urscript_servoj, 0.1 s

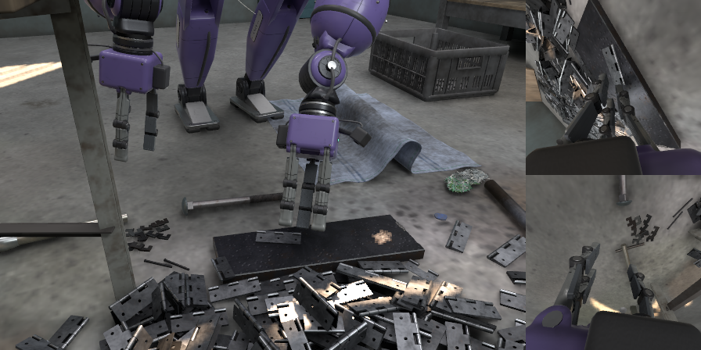R joints 30 23 5 100 8 -84 -54, 443 -336 143, 0 -18 -98, 88 -46 9, 60. L joints 89 17 -93 39 14 -16 -22, 674 -99 61, 45 -35 -82, -65 50 -57, 10. Torso joints 22. Camera 1181 -395 452, -81 35 -47, 40 92 0
servoj([0.5305, 0.3966, 0.0950, 1.7484, 0.1407, -1.4722, -0.9444]) # right
rq_move(135) # right
servoj([1.5527, 0.2981, -1.6213, 0.6857, 0.2451, -0.2771, -0.3913]) # left
rq_move(236) # left
set_torso([0.022])

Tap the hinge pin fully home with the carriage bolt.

servoj([0.5313, 0.3966, 0.0942, 1.7478, 0.1399, -1.4725, -0.9443]) # right
servoj([1.5927, 0.3004, -1.7357, 0.7094, 0.3705, -0.2532, -0.4559]) # left
rq_move(217) # left
